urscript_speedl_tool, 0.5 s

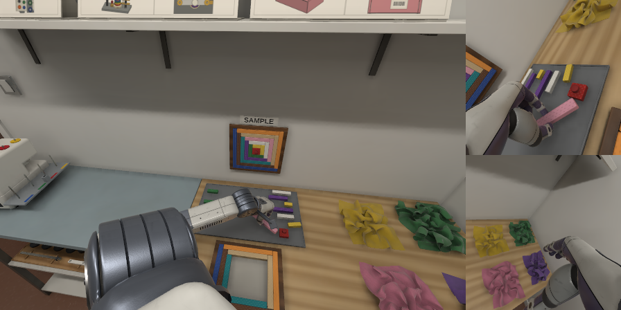R 448 216 224, 0 100 0, 86 0 52, 96, tips 15 -12 123, 21 106 124, 4 106 125, -13 107 122, -28 104 102. L 124 675 496, 3 100 6, -71 6 -70, 5, tips 15 -32 124, 16 -60 125, 7 -45 63, -10 -43 56, -22 -41 51. Base. Camera 738, 0 58 81, 100 0 0

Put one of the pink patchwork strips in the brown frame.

speedl(in_tool([0.000, 0.000, 0.000, 0.00, 0.00, 0.00]), a=5) # right
rq_move(0) # right
set_thumb([0.000, 0.000, 0.000]) # right
set_index([0.000, 0.000, 0.000]) # right
set_middle([0.000, 0.000, 0.000]) # right
set_ring([0.000, 0.000, 0.000]) # right
set_little([0.000, 0.000, 0.000]) # right
speedl(in_tool([0.096, 0.134, -0.009, 0.01, 0.02, 0.70]), a=5) # left
rq_move(255) # left
set_thumb([0.000, 0.008, 0.002]) # left
set_index([-0.002, -0.008, 0.002]) # left
set_middle([0.000, 0.000, 0.000]) # left
set_ring([0.000, 0.000, 0.000]) # left
set_little([0.000, 0.000, 0.000]) # left
set_base([0.000, 0.000, 0.000])
